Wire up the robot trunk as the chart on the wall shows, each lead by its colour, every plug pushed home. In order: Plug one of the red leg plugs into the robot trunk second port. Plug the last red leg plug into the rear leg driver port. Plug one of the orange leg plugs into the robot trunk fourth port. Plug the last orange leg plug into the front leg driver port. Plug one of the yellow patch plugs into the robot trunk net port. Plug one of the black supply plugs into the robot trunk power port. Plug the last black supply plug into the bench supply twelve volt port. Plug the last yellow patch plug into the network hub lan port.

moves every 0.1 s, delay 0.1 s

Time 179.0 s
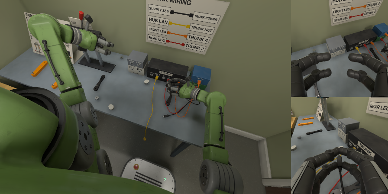C558 R538643362433536565570500572000t518495645i518505645m482511646r482489646e561616247 L457596385553564556573500432032t518524630i518476631m482476631r482523631e449598290

B499505500
hold
B500501500
B500501500
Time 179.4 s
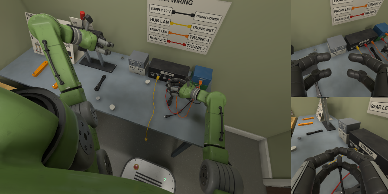C558 R538644362433536565570500572000t518495645i518505645m482511646r482489646e561616247 L457596385553564556573500432032t518524630i518476631m482476631r482523631e449598290

B500502500
B500504500
B500506500
B499507500
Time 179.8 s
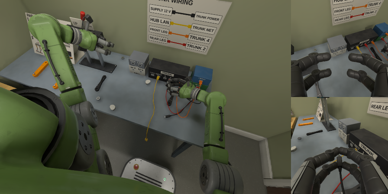C558 R538644363433536565570500572000t518495645i518505645m482511646r482489646e560616247 L457596385553564556573500432032t518524630i518476631m482476631r482523631e448598291

B498508500
B498509500
B499510500
B499510500
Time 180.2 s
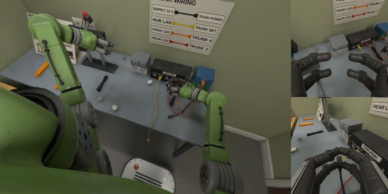C558 R538643362433536565570500572000t518495645i518505645m482511646r482489646e561616247 L457596385553564556573500432032t518524630i518476631m482476631r482523631e449598290

B499511500
B498511500
B499511500
B499510500
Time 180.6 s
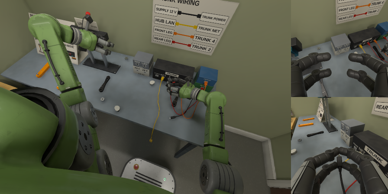C558 R538644362433536565570500572000t518495645i518505645m482511646r482489646e561616247 L457596385553564556573500432032t518524630i518476631m482476631r482523631e449598290

B499509500
B498508500
B499507500
B499506500
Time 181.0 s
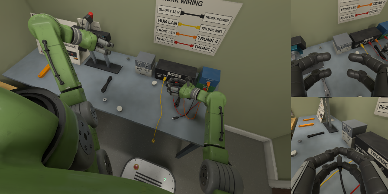C558 R538644362433536565570500572000t518495645i518505645m482511646r482489646e561616247 L457596385553564556573500432032t518524630i518476631m482476631r482523631e449598290

B500505500
hold
hold
B499501500
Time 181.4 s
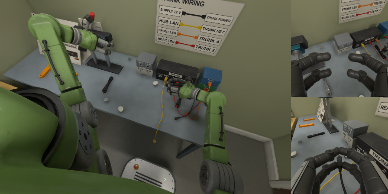C558 R538644362433536565570500572000t518495645i518505645m482511646r482489646e561616247 L457596385553564556573500432032t518524630i518476631m482476631r482523631e449598290

B499502500
B499504500
B500505500
B499507500
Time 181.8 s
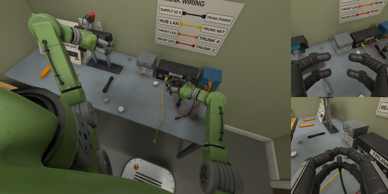C557 R538643363433536565570500572000t518495645i518505645m482511646r482489646e560616248 L457596385553564556573500432032t518524630i518476631m482476631r482523631e448598291

B499508500
B499509500
B499510499
B498511499
